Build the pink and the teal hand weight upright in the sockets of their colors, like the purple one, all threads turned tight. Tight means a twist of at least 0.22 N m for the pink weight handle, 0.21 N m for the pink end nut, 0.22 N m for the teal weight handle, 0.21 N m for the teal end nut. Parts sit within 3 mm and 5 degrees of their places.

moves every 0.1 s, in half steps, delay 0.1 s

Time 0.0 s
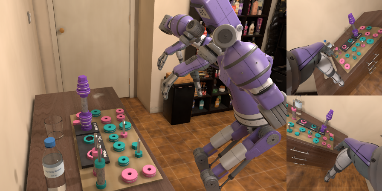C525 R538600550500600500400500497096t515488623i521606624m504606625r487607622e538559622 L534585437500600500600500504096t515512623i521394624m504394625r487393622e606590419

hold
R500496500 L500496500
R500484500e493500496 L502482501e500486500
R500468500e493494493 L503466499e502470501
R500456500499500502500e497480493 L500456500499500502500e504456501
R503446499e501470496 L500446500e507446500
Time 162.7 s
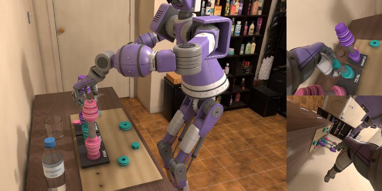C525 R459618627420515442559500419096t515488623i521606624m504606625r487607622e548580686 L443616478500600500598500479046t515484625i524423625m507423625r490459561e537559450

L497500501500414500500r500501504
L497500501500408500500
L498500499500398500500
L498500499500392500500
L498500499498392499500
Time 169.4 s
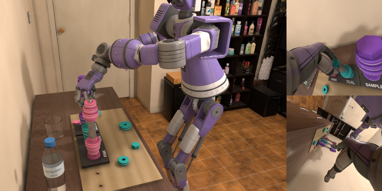C525 R459618627420515442559500419096t515488623i521606624m504606625r487607622e548580686 L443617478500600500574500567029t516475624i524431625m506431625r490460561e527557456

L499498502502600501500r500499497
L498498499502588501500
L498498499502578501500
L499498497502578501500r500499498
L498498499500576500500
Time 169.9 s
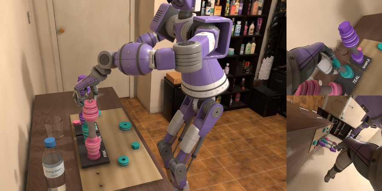C525 R459618627420515442559500419096t515488623i521606624m504606625r487607622e548580686 L444617478501600500599499484029t515475624i524432625m506432625r490459557e537557450

L497498501500578500500
L497498501500588500500
L500498500502596501500
L500498500502596501500
L499498502499594502500t498486497r500499500
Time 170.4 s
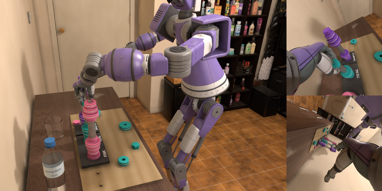C525 R459618627420515442559500419096t515488623i521606624m504606625r487607622e548580686 L443617478501600500559500420029t516475624i524432625m506432625r490458556e528564455

L499498502497560501500t499493499i500503500m500504499
L501498503498512499500t500501500i500499500m500500499r500501500
L503498499498460499500m500499500r500501500
L501498498498418499500t500501500i500498500m500498500e579496435
L503500499500404500500t500501500i500498500m500497500
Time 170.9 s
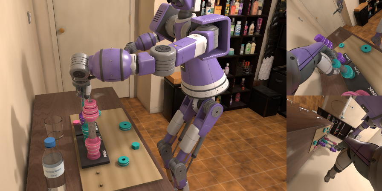C525 R459618627420515442559500419096t515488623i521606624m504606625r487607622e548580686 L443617478500600500532500405032t515478625i524430625m506431625r490458556e520565462

L502500501502406501500t501503500i500497500m500496500
L502502501500410500500t500506500i500494500m500493500r500501504e553474468
L501500503500414500500r500501505
L501500503502420501500r500500507
L502500501502420501500r500501506
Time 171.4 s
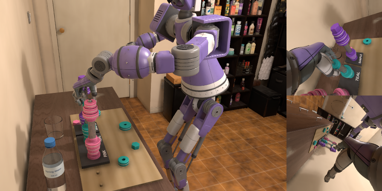C525 R459618627420515442559500419096t515488623i521606624m504606625r487607622e548580686 L443616478501600499593499463044t515483625i524424625m506424625r490459559e536560450

L500500500500416500500
L498500499500412500500r500501503
L498500499500402500500
L498500499500396500500
L498500499498394499500e428504546
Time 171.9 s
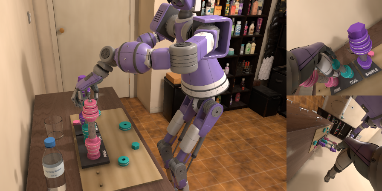C525 R459618627420515442559500419096t515488623i521606624m504606625r487607622e548580686 L443616478500600500591499541046t515484625i524423625m506422626r490460566e533559452

L498500499498392499500
L497500501498392499500
L500500500498390499500t500497500i500503500m500503500e425510573
L502502501499392497500t500491500i500508500m500509500e430500576
L502502501499404497500t500488500i500512500m500512500e440482573
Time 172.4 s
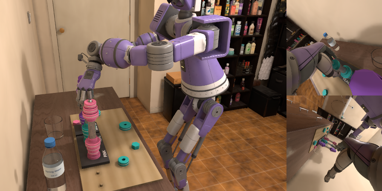C525 R459618627420515442559500419096t515488623i521606624m504606625r487607622e548580686 L443616478499600500514500599045t515483625i524424625m506423625r490460566e513561467

L502500504499452497500t500488500i500512500m500512500
L502496501500510500500t500497500i499500500m500501500
L501500498500562500500t502494498i499501499m500502498r500500499e531484458
L501500498500592500500t501488496i499503498m500504497r500500497
L502500501500604500500t500486496i499507498m500507497
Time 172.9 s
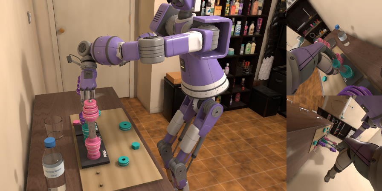C525 R459618627420515442559500419096t515488623i521606624m504606625r487607622e548580686 L443617478500600500493500600031t516476625i524431626m506431626r490460566e509557472

L502498501501604498500r500500497
L500498500503606499500t499486496i499508498m500508497r500500497
L500498500502608501500r500500497
L500498500502608501500t499486497r500500497e572496454
L500498500502604501500
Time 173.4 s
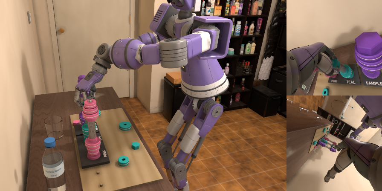C525 R459618627420515442559500419096t515488623i521606624m504606625r487607622e548580686 L443617478501600500573499568029t516475624i524432625m506431625r490460561e528556455

L500498500502594501500r500499497
L498498499502582501500
L498498499502576501500
L499498497502576501500t499485496r500499499
L498498499502576501500
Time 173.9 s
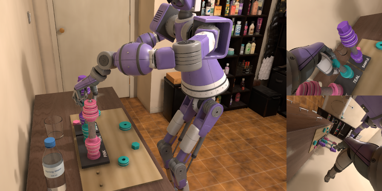C525 R459618627420515442559500419096t515488623i521606624m504606625r487607622e548580686 L443617478501600499599499487029t516475624i524432625m506432625r490459557e537557450

L497496501500582500500e471540519
L498498499500592500500t498485496m500507498r499499499
L500498500500596500500
L499498502500596500500
L499498502500590500500
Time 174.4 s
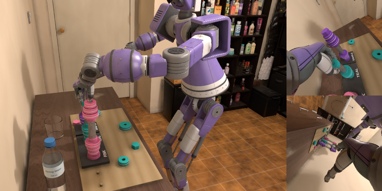C525 R459618627420515442559500419096t515488623i521606624m504606625r487607622e548580686 L443617478500600500561500421029t516475624i524432625m506431625r490458556e526565457

L501498503500556500500
hold
hold
hold
hold
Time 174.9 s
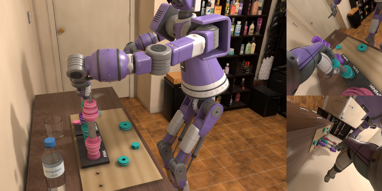C525 R459618627420515442559500419096t515488623i521606624m504606625r487607622e548580686 L443617478500600500514500401029t515475624i524432625m506431625r489457556e514565467

hold
L500496500
L500496500
hold
hold
L500496500500488500500t500493499i500503500m500504499
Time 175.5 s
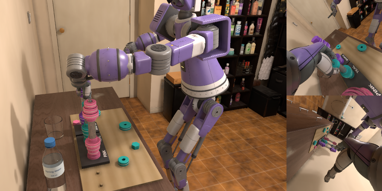C525 R459618627420515442559500419096t515488623i521606624m504606625r487607622e548580686 L443617478500600500514500401029t515475624i524432625m506431625r489457556e514565467

L500496500500468500500t500499500i500501500m500501500
L500496500500438500500t501501500i500499500m500499500e565496442
L501498498500410500500t501501500i500498500m500498500
L503500499500404500500t501501500i500497500m500497500
L502502501502410501500t500502500i500497500m500497500
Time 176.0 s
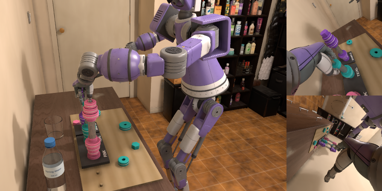C525 R459618627420515442559500419096t515488623i521606624m504606625r487607622e548580686 L443616478501600499555499416033t514478625i524430625m506430626r489457556e526564457

L501500503502416501500t500506500i499493500m500494500r500501504e545472472
L501500503502418501500r501502506
L502500501500420500500r501502507
L502502501500418500500i500499500r500501505
L498500499500416500500r500500504
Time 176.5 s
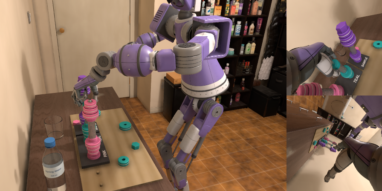C525 R459618627420515442559500419096t515488623i521606624m504606625r487607622e548580686 L443616478501600500599499488046t514483625i523423626m506423626r490460563e537559450

L498500499500410500500
L498498499500400500500
L497498501499394502500r500500501
L497500501497392501500
L498500499498390499500e422508559
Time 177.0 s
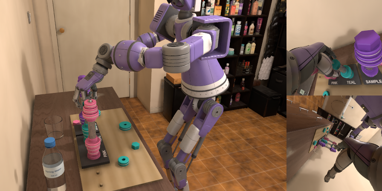C525 R459618627420515442559500419096t515488623i521606624m504606625r487607622e548580686 L443616478500600501578500562046t515484625i523423626m506423626r490459566e528559455

L500500500499390497500
L500500500499392497500t500495500i500505500m501506500
L502502501499390497500t500489500i500510500m501511499e430496580
L503504502499414497500t500487500i500512500m500513500e448482567
L501498503498470499500t500488500i500512500m500511500
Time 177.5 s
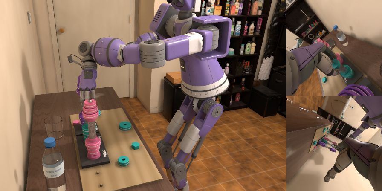C525 R459618627420515442559500419096t515488623i521606624m504606625r487607622e549580686 L443617478500600501489499599036t515479625i523428626m507428626r490460566e509561472

L502500501500526500500t502497499i500501500m500502499
L501502498500572500500t502491497i499501498m500504497r500500498
L501502498500598500500t501487496i499503498m499505496r500500497e554482433
L500500500502606501500t500489497
L500500500503606499500t499489497i499505499r500500497
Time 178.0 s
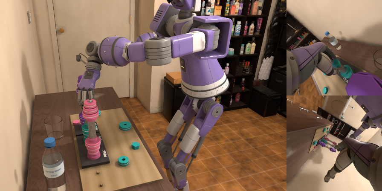C525 R459618627420515442559500419096t515488623i521606624m504606625r487607622e548580686 L443617478500600499518501598030t516476624i523431625m506431626r490459564e513558467

L500500500501608498500t499487497i499506499m500506498r500500497e576492440
L500500500500610500500m500507498
L500500500502608501500r500500497e567496458
L500500500502600501500
L500500500502592501500r500499497
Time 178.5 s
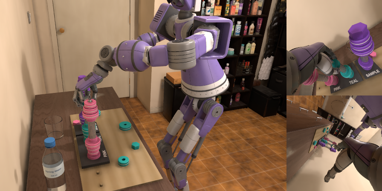C525 R459618627420515442559500419096t515488623i521606624m504606625r487607622e548580686 L443617478501600499596499529029t515475624i523431625m506431625r490459560e532556452

L500500500503584499500
L498498499502578501500
L498498496502576501500t499487497m501507498r500499498
L498498499502578501500
L497498501500586500500e462542525
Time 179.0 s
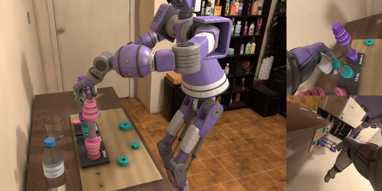C525 R459618627420515442559500419096t515488623i521606624m504606625r487607622e548580686 L443617478501600500589499455029t515476624i523432625m506431625r490458556e536558450

L500500500499596502500
L500500500500598500500
L499500502500598500500
L499498502500574500500t499493498i500503499m500504498
L501498503500524500500t500499500i500501500m500501500
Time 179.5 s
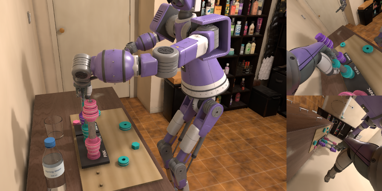C525 R459618627420515442559500419096t515488623i521606624m504606625r487607622e548580686 L443617478500600500532500405029t515476624i523432626m507431625r490458556e520566462

L502498501498468499500t500501500i500499500m500499500e533496469
L502500497497426498500t500501500i500498500m500498500
L501500498498406499500t500501500i500497500m500497500
L502500501500406500500t500502500i500497500m500497500e575484449
L502500501502412501500t500506500i500493500m500493500r500501503
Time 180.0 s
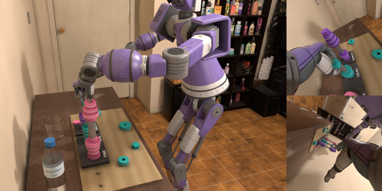C525 R459618627420515442559500419096t515488623i521606624m504606625r487607622e548580686 L443617478501600499567499426035t515478624i524429626m507429626r490458556e528565456

L502500501502416501500r500502506
L501500503502418501500r500502508
L501500503500420500500i500499500
L500500500500418500500r500500504
L498500499500416500500
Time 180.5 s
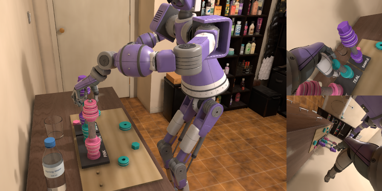C525 R459618627420515442559500419096t515488623i521606624m504606625r487607622e548580686 L444617478501600500600499494047t515484624i524422626m507422626r490460564e537559450

L498498499500406500500r500500502
L497500501500396500500
L497500501500392500500e431504543
L498502499498390499500
L499500497497392498500
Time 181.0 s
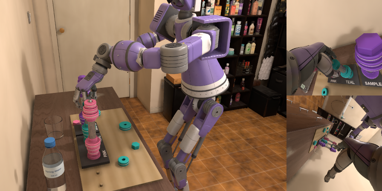C525 R459618627420515442559500419096t515488623i521606624m504606625r487607622e548580686 L443617478500600501565499576047t515484624i524422626m507422626r490460566e527560456

L500500500498392499500t500499500i500502500m500502500e425510570
L502500501499392497500t500493500i500507500m500507500e428504575
L502500501499394497500t500488500i500512500m500513500
L501500503499436497500t500488500i500513500m500513500e461504551
L501502503498492499500i500506500m500506500
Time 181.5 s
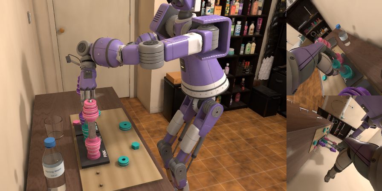C525 R459618627420515442559500419096t515488623i521606624m504606625r487607622e548580686 L443616478500600500475500597031t514477625i524431626m507430626r490460566e508563474

L502502501500548500500t502497499i499501499m499503498
L503502499500586500500t502490497i499503498m499505497r500500498e548486438
L500502500501604498500t501485496i499507498m500508497r500500497
L500502500501608498500t499485496i499508498r500500497
L502502501502606501500i499508498m500508497r500500497e574488436
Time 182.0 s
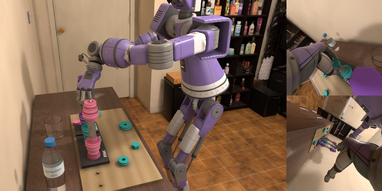C525 R459618627420515442559500419096t515488623i521606624m504606625r487607622e548580686 L443617478501600500536500593029t516476624i524432625m506432626r490460564e515560465

L502502501502606501500r500500497
L500502500503604499500r500500497
L500500500503608499500
L500500500502600501500r500499497e545494475
L501502498502590501500
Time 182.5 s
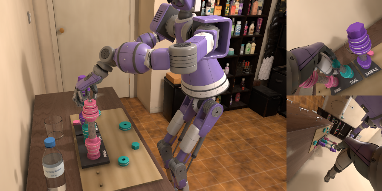C525 R459618627420515442559500419096t515488623i521606624m504606625r487607622e548580686 L443617478501600500595499531029t516476624i524433625m506432625r490460560e534559452

L500500500502582501500
L499500497502580501500t499486497r500499498
L498500499500580500500
L498500499500584500500e467536521
L498500499500592500500r500499499
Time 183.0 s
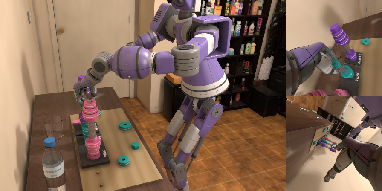C525 R459618627420515442559500419096t515488623i521606624m504606625r487607622e548580686 L443617478501600500585499447029t515476624i524433625m506432625r490458556e536561451

L498500499500600500500
L499500502500598500500
L499500502500590500500
L499500502500556500500
L500500500500522500500
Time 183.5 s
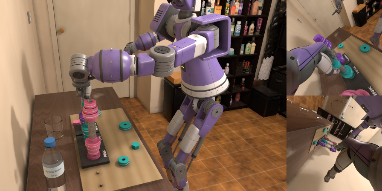C525 R459618627420515442559500419096t515488623i521606624m504606625r487607622e548580686 L443617478500600500523500403029t515476624i524433625m506432625r490457556e517566464

hold
Lt498485497
L499500502498500499500
hold
L500500500500494500500t500492498i500503499m500504499
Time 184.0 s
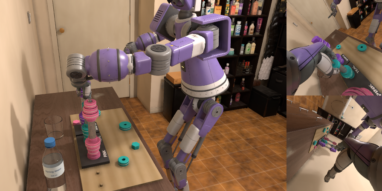C525 R459618627420515442559500419096t515488623i521606624m504606625r487607622e548580686 L443617478500600500514500401029t514476625i524433625m506432625r490457556e514565468

L500500500500480500500t501500500i500499500m500501500
L501500498500454500500t501501500m500499500
L501500498500422500500t501501500i500498500m500498500
L501500498500404500500t500501500i500498500m500497500e588494433
L502500501502406501500t500502500i500498500m500497500
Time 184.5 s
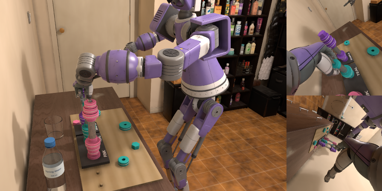C525 R459618627420515442559500419096t515488623i521606624m504606625r487607622e548580686 L443617478501600499554499416033t515478625i524430625m506430626r490457556e524567459

L501500503502408501500t500506500i499492500m500493500r500501504
L499500502502414501500r500503506
L499500502502420501500i500495500r500502508
L502500501500420500500i500499500
L500500500500412500500r500500504
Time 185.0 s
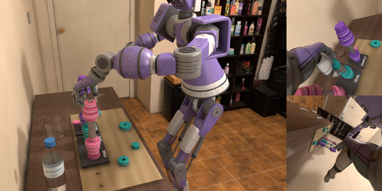C525 R459618627420515442559500419096t515488623i521606624m504606625r487607622e548580686 L443617478500600500597500474046t514484625i524423625m506423626r490460562e537562450

L498498499500408500500
L498500499500402500500
L497500501500396500500r500500501
L497500501498390499500e427504548
L498500499498390499500t501497500i500503500m500504500
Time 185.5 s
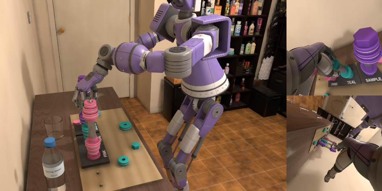C525 R459618627420515442559500419096t515488623i521606624m504606625r487607622e548580686 L443617478500600501582499557047t514484625i524423625m506423626r490460566e530563454

L500500500498392499500t501494500i500505500m500506500
L502502501499390497500i500505500m500506500e425510573
L502502501499392497500t500495500i500505500m500506500e427490577
L502500501499400497500t500496500i500505500m500506500e436470575
L502500501498438499500t500496500i500505500m500506500e461472548
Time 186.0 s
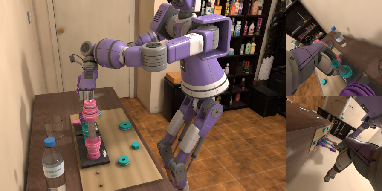C525 R459618627420515442559500419096t515488623i521606624m504606625r487607622e548580686 L443617478499600501495499600035t515478625i524428625m506429626r490460566e510564471

L500498500498486499500t500500499i500505500m500501499
L502500501501518498500t500498500i500501500m500503499
L500500500500534500500t502482496i499507498m500510496r500500498e517488475
L500500500500554500500t503468489i498514495m499516493r500500497
L500500500500570500500t502469489i498515495m499516493r500500497
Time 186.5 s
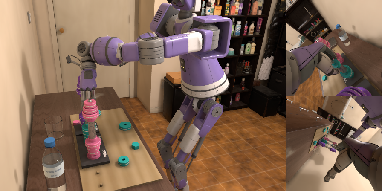C525 R459618627420515442559500419096t515488623i521606624m504606625r487607622e548580686 L443617478500600500482500598030t516476625i524432626m506432626r490460566e507559474

L500500500500578500500r500500497
L500500500500582500500t501471490i498515496m500516494r500500497
L500500500502580501500r500500497
L500500500503580499500t501469488i498516495m500517493r500500497
L500500500501580498500t502465486i498518494m500519492r500499497
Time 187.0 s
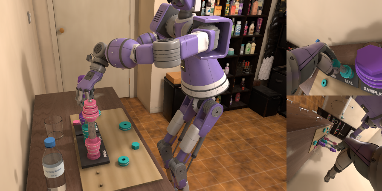C525 R459618627420515442559500419096t515488623i521606624m504606625r487607622e548580686 L443617478500600500557500582028t516475624i524432625m506432626r490460560e521557460

L500500500500578500500t502461483i498520493m500521491r500499497e552494465
L500498500501548503500t503460482i497521492
Lt502463484i497519493m499520491r500499498
L500500500500502500500t501470489i497515495m499517493
Lt501471490m499516494r500499499
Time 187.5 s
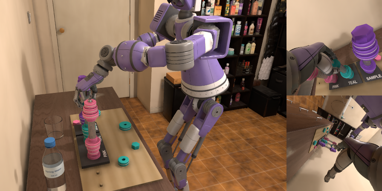C525 R459618627420515442559500419096t515488623i521606624m504606625r487607622e548580686 L443617478500600500587500549027t516475624i524433625m507432626r490458556e531557453

Lr500499500
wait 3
L500502500
hold
hold
L500502500500526500500
L500502500501554498500
L501502498500564500500t502466487i498516495m499518493
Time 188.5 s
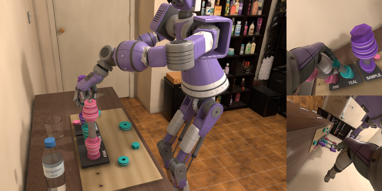C525 R459618627420515442559500419096t515488623i521606624m504606625r487607622e548580686 L443617478500600500591500542028t515475624i524433625m506432626r490457556e532557453

L501502498502560501500t502463485i497519494m499520492
L500500500502538501500t503459482i497521493m499521491
hold
hold
Lt502460482
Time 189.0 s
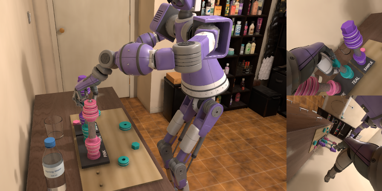C525 R459618627420515442559500419096t515488623i521606624m504606625r487607622e548580686 L443617478500600500600500503027t517475624i524433625m505433626r490457556e537557450

L500500500500504500500
L500502500500520500500e501494498
L500502500500536500500
L500502500500542500500
L500500500500542500500t500460482i497521492
